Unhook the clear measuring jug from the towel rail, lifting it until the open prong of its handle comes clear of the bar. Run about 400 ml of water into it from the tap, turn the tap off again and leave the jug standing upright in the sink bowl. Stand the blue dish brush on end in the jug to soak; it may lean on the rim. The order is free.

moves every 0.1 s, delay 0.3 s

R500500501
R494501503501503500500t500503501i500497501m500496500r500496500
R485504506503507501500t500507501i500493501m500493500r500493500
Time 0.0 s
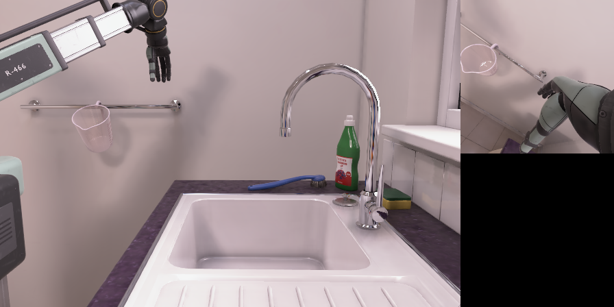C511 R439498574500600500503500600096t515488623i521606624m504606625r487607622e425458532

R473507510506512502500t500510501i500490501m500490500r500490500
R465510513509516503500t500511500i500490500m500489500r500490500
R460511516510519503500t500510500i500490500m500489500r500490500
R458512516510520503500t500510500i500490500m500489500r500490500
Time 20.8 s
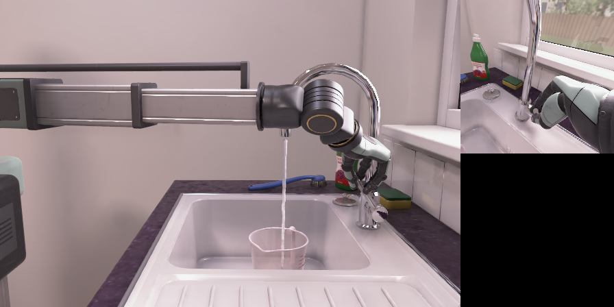C511 R563552448504590543595483525005t513537624i523550626m504563627r488548622e511512422

hold
hold
hold
Rt506519493m500486495
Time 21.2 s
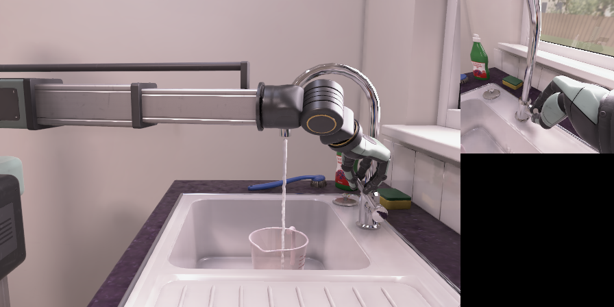C511 R563552448504590543595483525005t513537624i523550626m504563627r488548622e511512422

hold
hold
hold
hold
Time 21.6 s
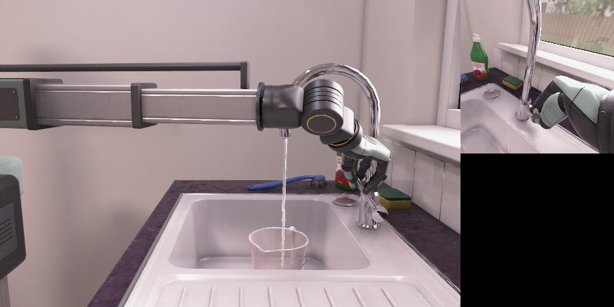C511 R563552448504590543595483525005t513537624i523550626m504563627r488548622e511512422

hold
hold
hold
hold
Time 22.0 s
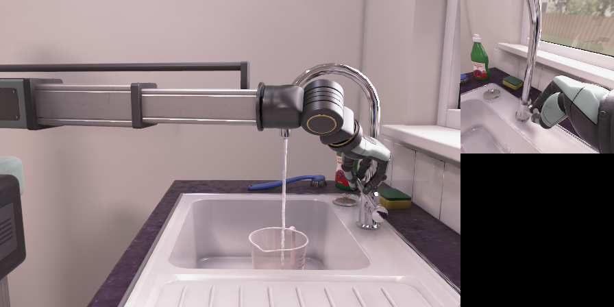C511 R563552448504590543595483526005t513537624i523550626m504563627r488548622e511512422

hold
hold
hold
hold
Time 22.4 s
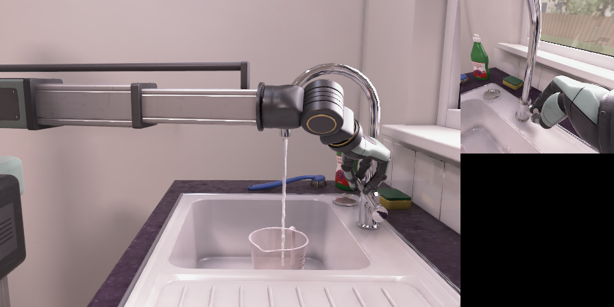C511 R563552448504590543595483526005t513537624i523550626m504563627r488548622e511512422

hold
Rt507519492i497488494m501485494
hold
hold
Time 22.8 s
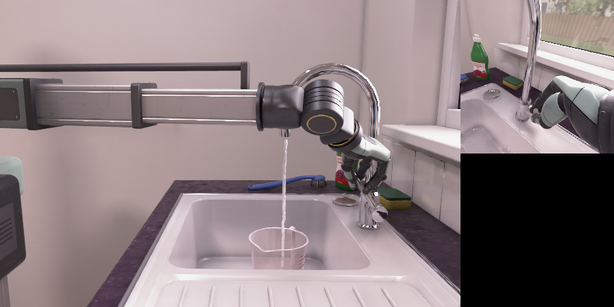C511 R563552448504590543595483526005t513537624i523550626m504563627r488548622e511512422

hold
hold
hold
hold
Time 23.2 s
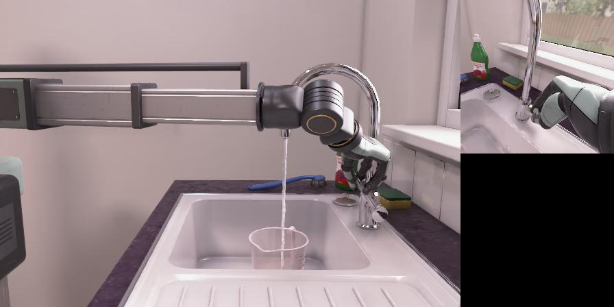C511 R563552448504590543595483526005t513537623i522550625m504563627r488548622e511512422

hold
hold
hold
hold
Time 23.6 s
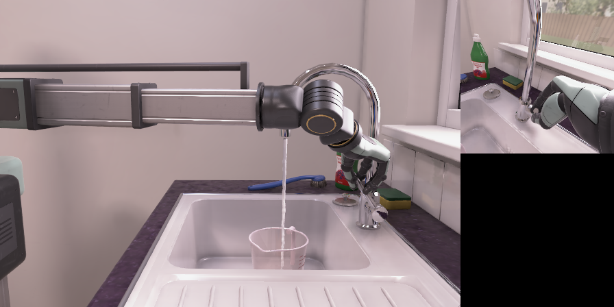C511 R563552448504590543595483525005t513537623i522550625m504563627r488548622e511512422

hold
hold
hold
hold
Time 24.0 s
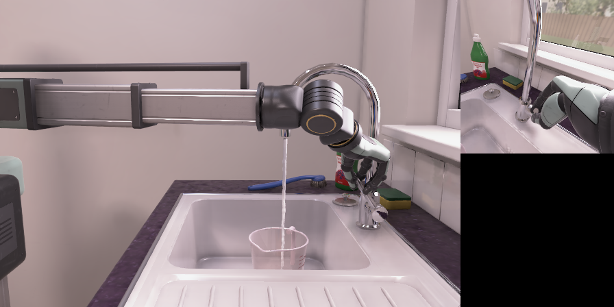C511 R563552448504590543595483525005t513537623i522550625m504563627r488548622e511512422

hold
hold
hold
hold
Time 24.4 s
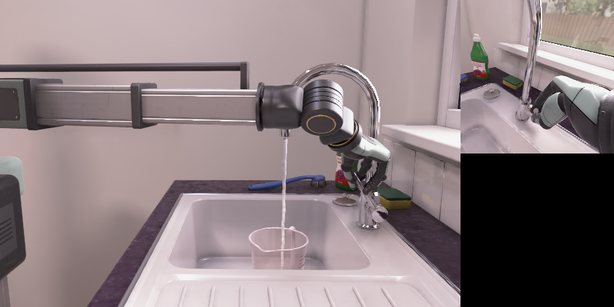C511 R563552448504590543595483525005t513537623i522550625m504563627r488548622e511512422

hold
hold
hold
hold
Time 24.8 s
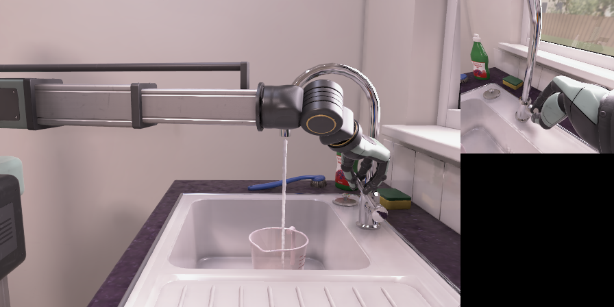C511 R563552448504590543595483525005t513537623i522550625m504563627r488548622e511512422

hold
hold
hold
hold
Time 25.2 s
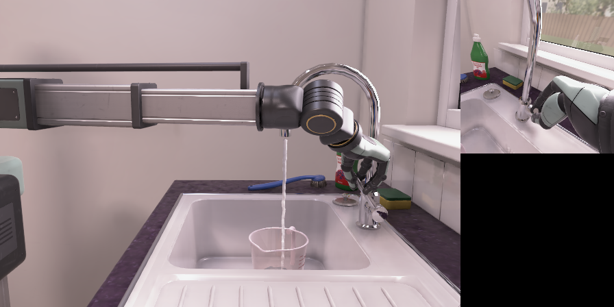C511 R563552448504590543595483525005t513537623i522550625m504563627r488548622e511512422

hold
hold
hold
hold
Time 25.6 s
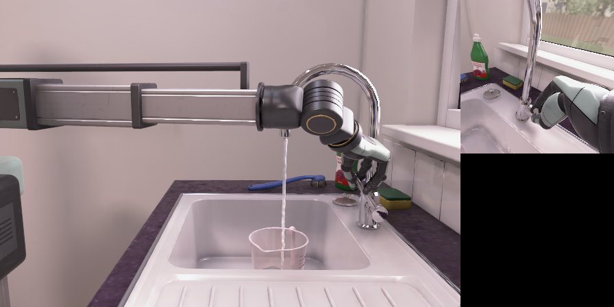C511 R563552448504590543595483525005t513537623i522550625m504563627r488548622e511512422

hold
hold
hold
hold
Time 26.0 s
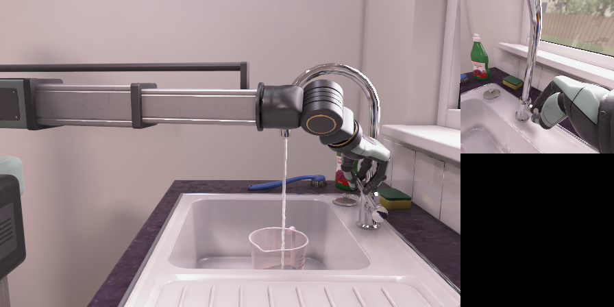C511 R563552448504590543595483525005t513537623i522550625m504563627r488548622e511512422

R498501499
R504497499500499504500
R512492499500500506500
R521488498500500507500t508520492i498489495m501484494
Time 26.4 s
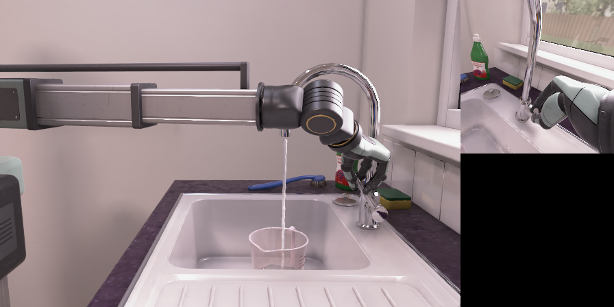C511 R563552448504590543595483525005t513537623i522550625m504563627r488548622e511512422

R527487498500500508500
R528490498500500507500i498490496m500488495
R526492497500500506500t503520492m500491496
R522495497500500505500
